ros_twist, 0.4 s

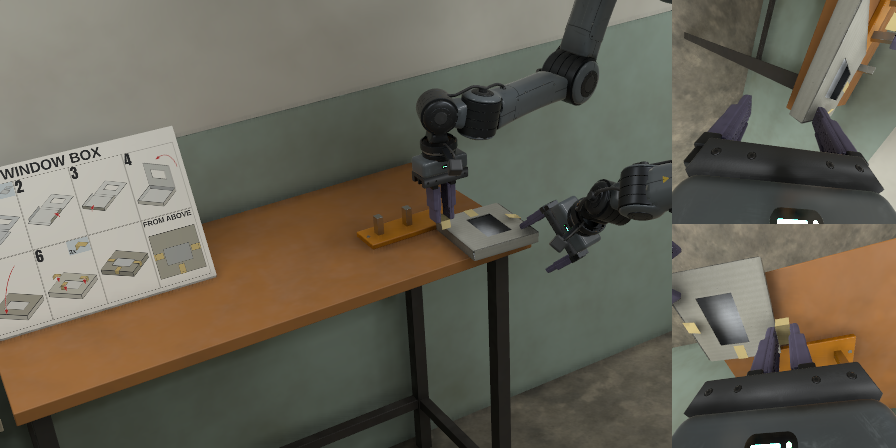R 508 -226 867, 0 0 -100, 100 -10 0, 19. L 364 -106 798, 13 -74 -66, 11 -66 75, 86. Base. Camera 1454 1162 1709, -41 -79 -45, -86 50 -9

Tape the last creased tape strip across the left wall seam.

right_twist: {linear: {x: -0.147, y: 0.174, z: -0.030}, angular: {x: 0.00, y: -0.01, z: -0.05}}
right_gripper: {position: 0.015}
left_twist: {linear: {x: 0.000, y: 0.000, z: 0.000}, angular: {x: 0.00, y: 0.00, z: 0.00}}
left_gripper: {position: 0.086}
cmd_vel: {linear: {x: 0.000, y: 0.000}, angular: {z: 0.000}}
